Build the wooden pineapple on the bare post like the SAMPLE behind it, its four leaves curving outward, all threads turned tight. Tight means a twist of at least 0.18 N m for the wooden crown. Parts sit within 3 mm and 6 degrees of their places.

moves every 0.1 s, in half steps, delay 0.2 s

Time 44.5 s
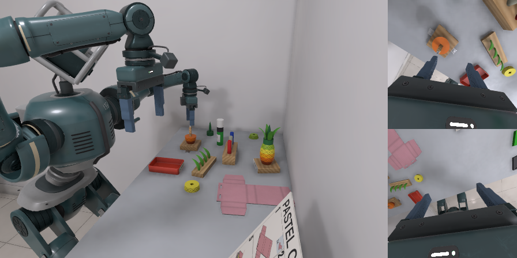C520 R467548387499600500459500409110e401507354 L490597526497600499518499402069e435563576

L513514388499528487500
L517516391499528487500
L519518391499528487500
L523518390497530487500e590508436
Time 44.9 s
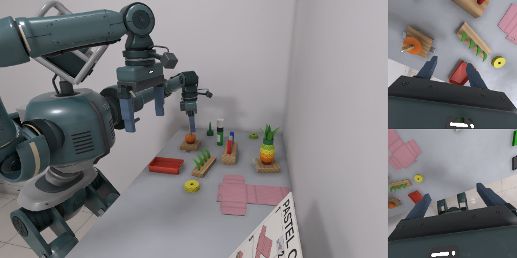C520 R467548387499600500459500409110e401507354 L493598503505600499499500400069e455564569

L525516391497530489500e583506432
L529514392495528488503e576504426
L531518392495528486500e567510422
L534516395495528486500
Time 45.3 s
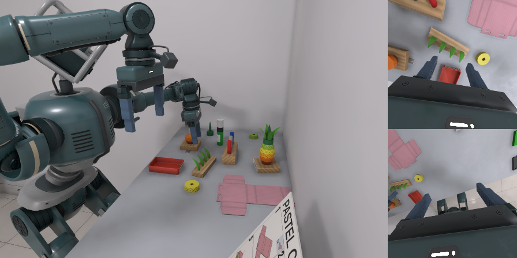C520 R467548387499600500459500409110e401506353 L497601480513599496477499403070e475567555

L537516394495530488500
L539516394495530488500
L540516395493528488500
L542516397493528488500
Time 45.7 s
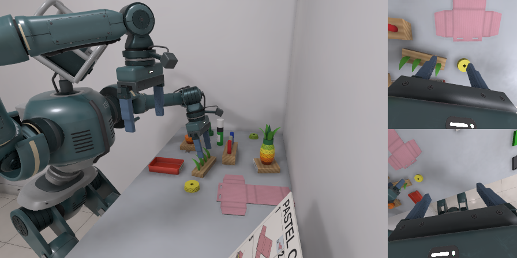C520 R467549387499600500459500409110e401506353 L505605457520597490457499410072e488569538

L544516398491528487500
L548516398491528487500e520508429
L550516399490528489500e515508430
L552514399490530489500e511510429
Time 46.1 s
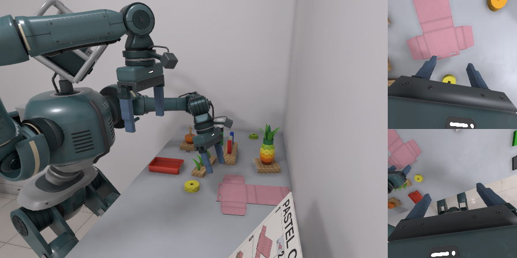C520 R467548387499600500459500409110e401506353 L513608434525595480439499421072e495572521

L552514399490530489500e508512428
L553516402490526489500e505508431
L553516402490524491500
L557514403491522494500
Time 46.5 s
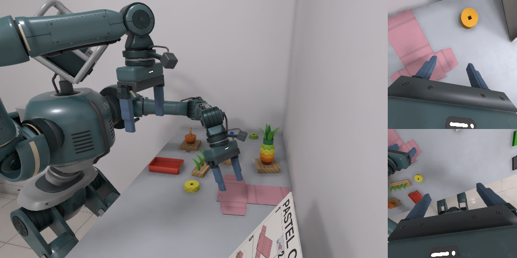C520 R467549387499600500459500409110e401506353 L523612412525591468424499435072e498574505

L558514405493518494500
L555516413493512496500
L552514422495508497500
L543512443
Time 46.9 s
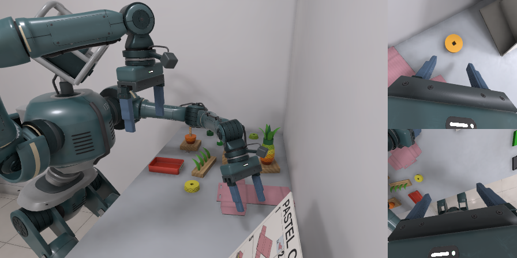C520 R467548387499600500459500409110e401507354 L534615391523589460415499448072e497576487

L529506464
L519504482
hold
hold
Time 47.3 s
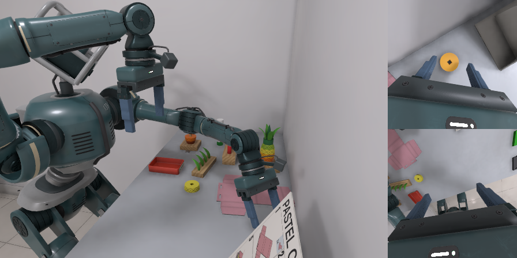C520 R467548387499600500459500409110e401507354 L541617380523588458413498450072e492575470

hold
hold
hold
hold
L500500500
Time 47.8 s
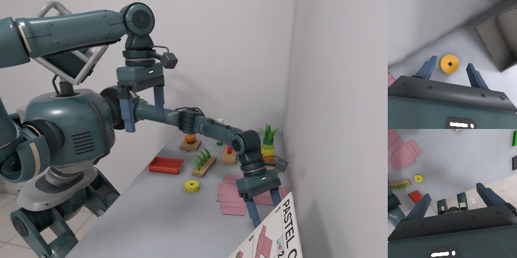C520 R467548387499600500459500409110e401507354 L542617380523587457414499450072e491575468

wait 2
L500508500
L500520500
L500538502502502499500
L500552502
L500552502
L500544500
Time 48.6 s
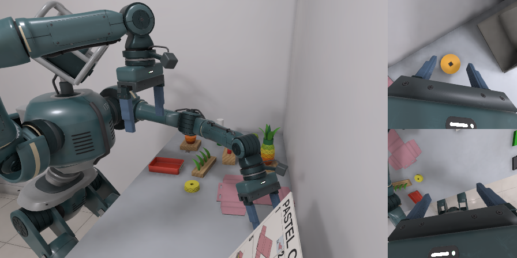C520 R467548387499600500459500409110e401507354 L542621380523588458413499450072e491577468

L500534500
L500524500
hold
hold
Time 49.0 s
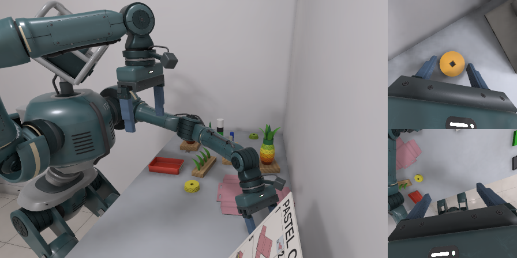C520 R467548387499600500459500409110e401507354 L542631380523588458413500451072e490582468

hold
L500500500500500500460
L500500500500500500460
L500500500500500500460
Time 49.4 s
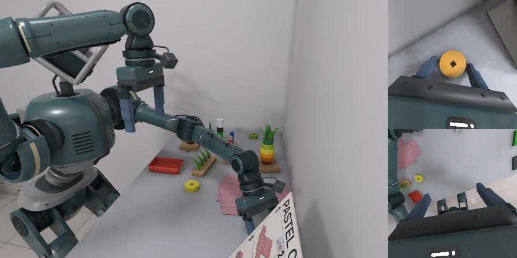C520 R467548387499600500459500409110e401507354 L542633380523588458413500451072e490583467

L500500500500500500460
L500500500500500500490
L500500500500500500490
L500500500500500500490
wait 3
L500488500
L499474504e508480508
L493456521
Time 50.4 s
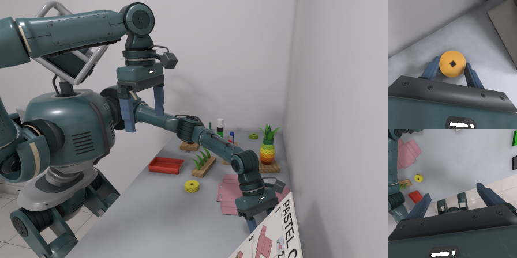C520 R467548387499600500459500409110e401507354 L542633380523588458413500451058e490583467

L486446542
L477444568
L470452587500502500500
L467462601
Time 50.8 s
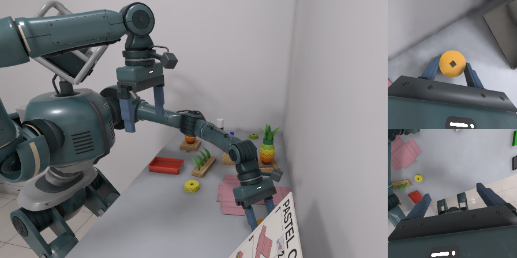C520 R467548387499600500459500409110e401507354 L540625384524588458413500450058e494579475

L466470603
L464478602501502502500
L463482606501504502500
L463484606e483494609
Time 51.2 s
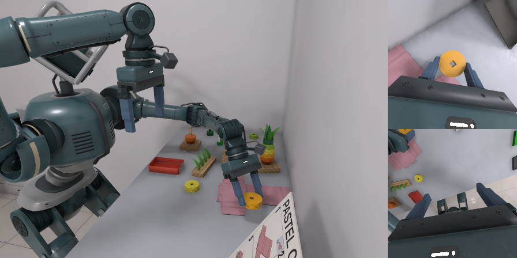C520 R467548387499600500459500409110e401507354 L534616404524587458413500451058e498578498

L464484604500504500500e476490607
L464482604e470484604
L466484605
L466484605501502502500
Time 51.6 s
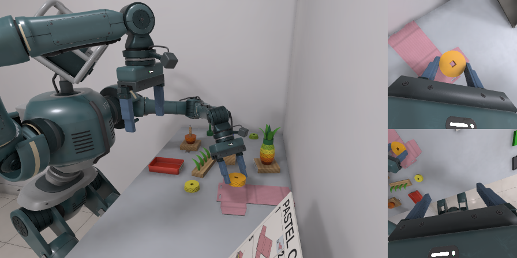C520 R467548387499600500459500409110e401506353 L526612426523588457412500453058e495577522

L465482607500504500500
L464484602500504500500
L464484604
L466482605502504500500
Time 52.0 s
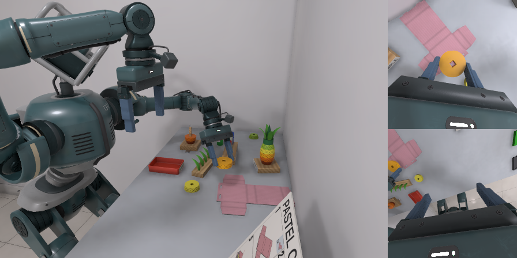C520 R467548387499600500459500409110e401507354 L519609449522588457411500454058e485574543

L465482607
L465484607
L466484605500502500500
L466484605502504500500
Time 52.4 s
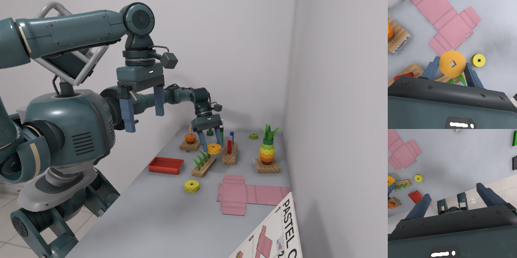C520 R467548387499600500459500409110e401507354 L511605471521588457410500456058e467569562

L466484605
L466484605
L466482605500502500500
L466484605
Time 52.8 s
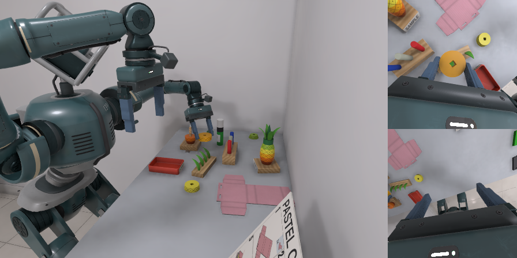C520 R467548387499600501459500409110e401507354 L504602493520588456409500458058e444563574

L466486605501504502500
L465488607
L466492603e422506497
L469498593
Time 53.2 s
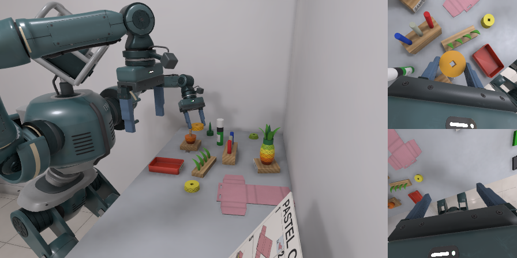C520 R467548387499600500459500409110e401507354 L496598515519587455409500460058e421559577

L472504582
L480510555502500500500
L490512531
L497510512
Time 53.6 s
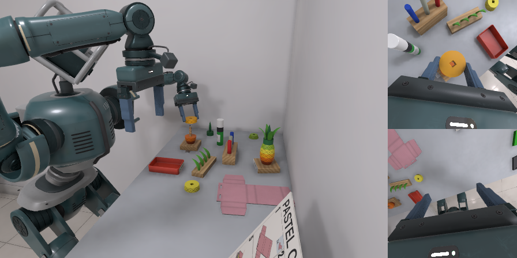C520 R467548387499600500459500409110e401507353 L490597535519587455408499460058e406560576

hold
hold
hold
hold
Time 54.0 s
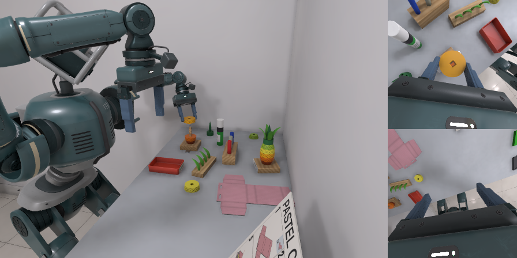C520 R467548387499600500459500409110e401507353 L488599539519588456408499460058e404560575

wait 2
L502508499
L505516495498498500500
L503524495498498501500
L502528499498496501500
L500530500
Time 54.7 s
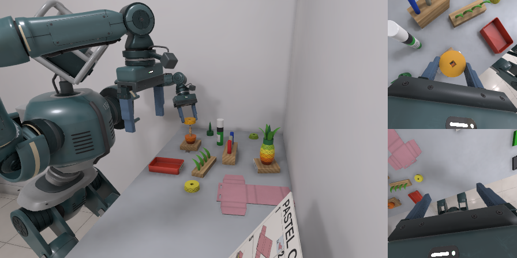C520 R467548387499600500459500409110e401507354 L489601539519587455408499460058e404560575

L500530500
L500534500
L500540502500500500500
L500544502
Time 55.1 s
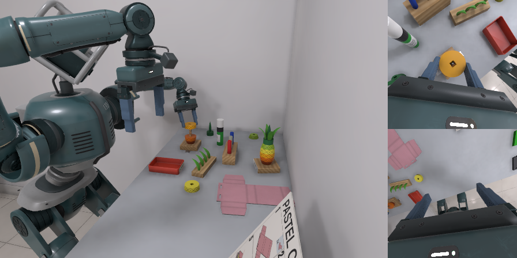C520 R467548387499600500459500409110e401507354 L489607538519587455409498458058e404560575

L500542502
L500534502
L500522502
L500510502
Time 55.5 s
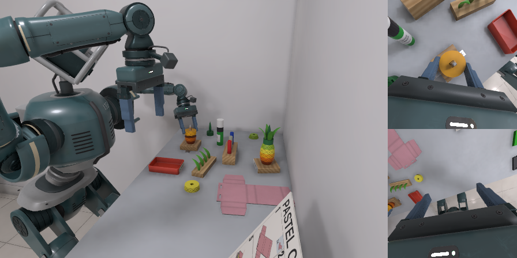C520 R467548387499600500459500409110e401507353 L489616538519587454409498458058e404561575

L500506502
hold
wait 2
L500506502502500500513
hold
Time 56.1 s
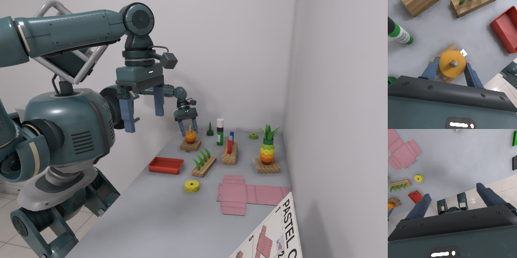C520 R467549386499600500459500409110e401507353 L489618538519587454409498458058e404561575

L502504500500500500500
hold
L500492500
L500482500
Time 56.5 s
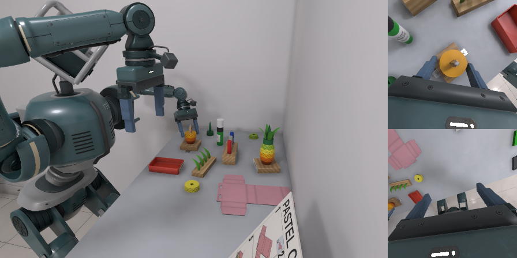C520 R467548387499600500459500409110e401507353 L489619538519587454409498458071e405561575

L499468494
L500460484e500502500
L500460457502504500500
L502468424503510503500
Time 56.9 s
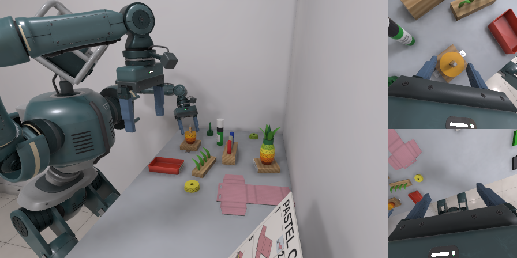C520 R467548387499600500459500409110e401507354 L489614538519587455409498458071e404561575

L500480399507520504500
L498490392512534503500
L499494388517546504500
L499498388520552503500
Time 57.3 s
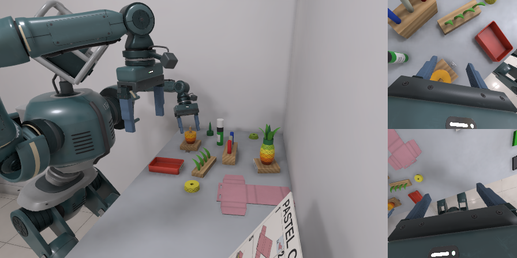C520 R467548387499600500459500409110e401507354 L489608521513589457405498468071e411560576

L499500388522554501500
L499500388521556499500
L500500391521554497500
L501500389522556495500
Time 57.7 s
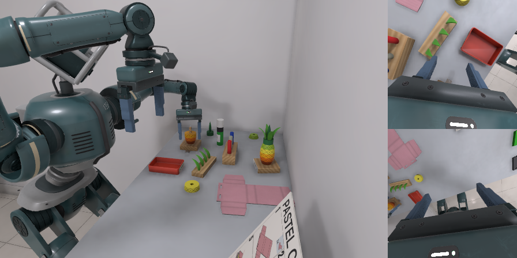C520 R467548387499600500459500409110e401507354 L489607498497595470400499506071e440561575

L503502389520554493503e649526390
L503504387519554490500
L505508390515552487500
L503514389513548489500
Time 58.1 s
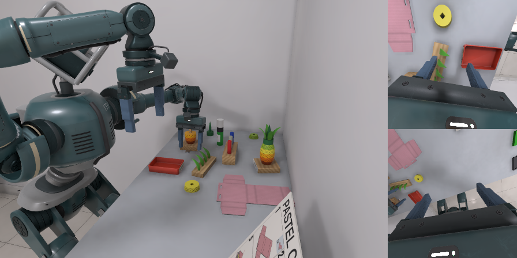C520 R467549387499600500459500409110e401507354 L489608475493599488411499545074e474569557

L504526400511534490500
L503538412506520493500
L501542438
L499538469498502500500
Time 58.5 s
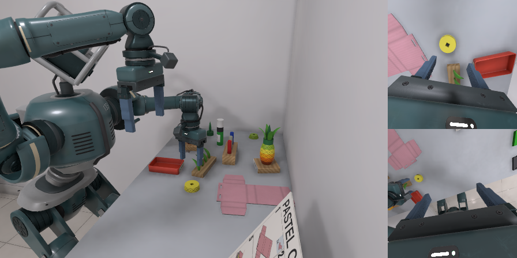C520 R467548387499600500459500409110e401507354 L490612453498600499428499569074e492571530

L500524490
L500510498
hold
hold
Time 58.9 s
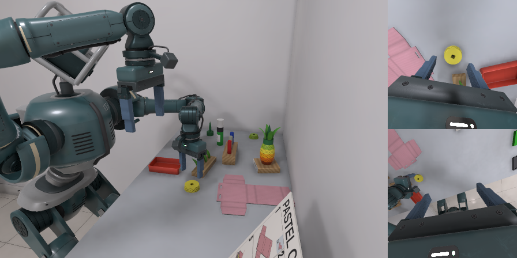C520 R467548387499600500459500409110e401507354 L490618447499600499429500571074e495575522

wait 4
L500510502
L500520502
L499538504502502499500
L499552506
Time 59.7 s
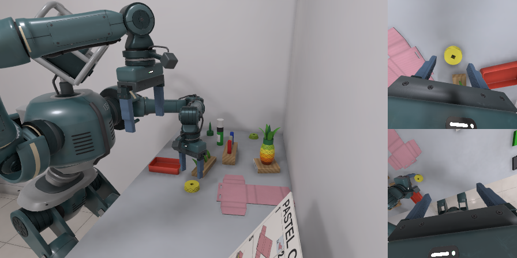C520 R467548387499600500459500409110e401507354 L490619447499600499429500571074e495575522

L499554504
L501546502500500498500
L502532500
L500524500
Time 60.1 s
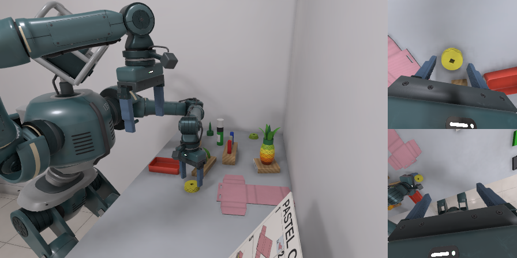C520 R467548387499600500459500409110e401507354 L490628448499600500430500571074e494580523

hold
hold
L500500500
L500500500500500500495
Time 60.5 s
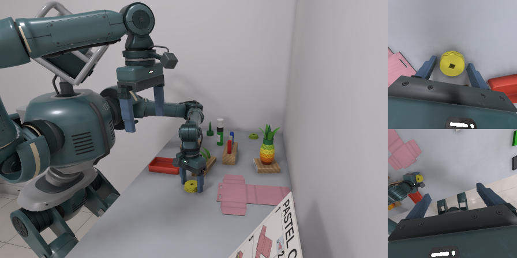C520 R467548387499600500459500409110e401507354 L490634448500600500430500571074e493582523

hold
L500500500500500500495
hold
L500500500500500500495
